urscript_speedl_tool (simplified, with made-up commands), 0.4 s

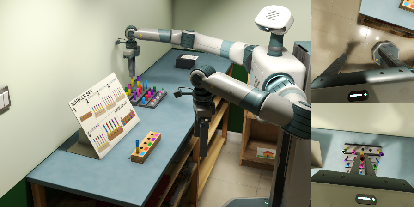R -143 885 2282, -1 100 0, 41 1 91, 15. L 159 754 1255, 0 100 0, -4 0 100, 128. Base. Camera 1836, 0 43 90, 100 0 0

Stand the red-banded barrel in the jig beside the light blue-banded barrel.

right: speedl(in_tool([-0.118, -0.139, -0.118, 0.00, 0.00, 0.00]), a=5)
right: rq_move(255)
left: speedl(in_tool([0.000, -0.001, 0.000, 0.00, 0.00, 0.00]), a=5)
left: rq_move(0)
set_base([0.000, 0.000, 0.000])
